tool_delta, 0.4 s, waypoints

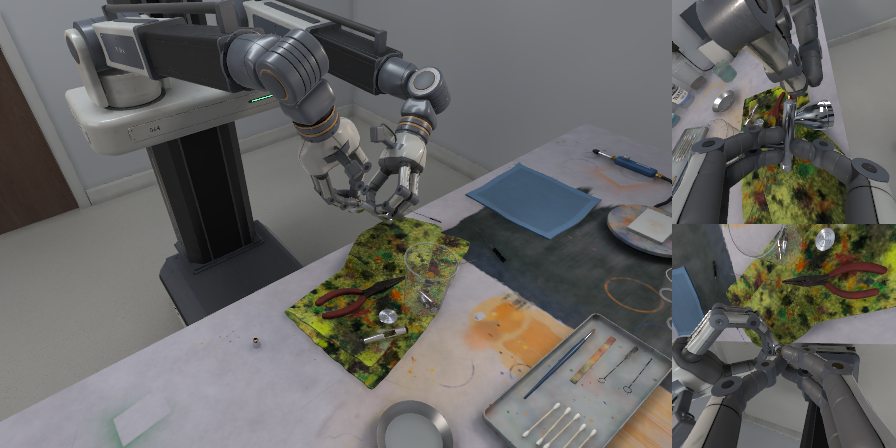R 11 394 574, 27 92 26, -80 37 -47, 0, tips 0 -6 145, 12 6 147, -12 4 146. L 59 441 576, -40 60 -69, -57 43 70, 4, tips 0 14 130, 12 -7 131, -12 -7 131. Camera 543, -2 62 78, 100 3 0

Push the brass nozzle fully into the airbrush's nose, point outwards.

R498501497500500500501t500503499i500496498m500498499 L500500500500500500496t500482488i500518484m500516490
